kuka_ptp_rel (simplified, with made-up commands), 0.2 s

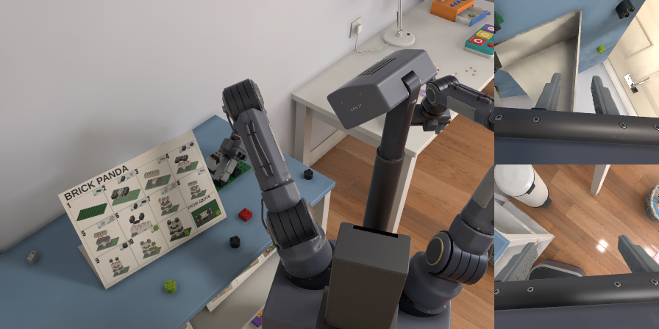R joints -11 21 16 96 -32 53 20, 509 -82 219, 37 13 -92, 33 -95 -1, 110. L joints 27 32 -1 95 -48 102 -55, 255 474 114, -84 23 -50, -49 -71 50, 40. Torso joints 413. Base. Camera -766 27 1193, 69 24 -68, 30 -95 -3

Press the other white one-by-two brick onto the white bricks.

L: PTP_REL {A1 -0.76, A2 0.48, A3 0.23, A4 -1.74, A5 0.38, A6 1.48, A7 -0.38}
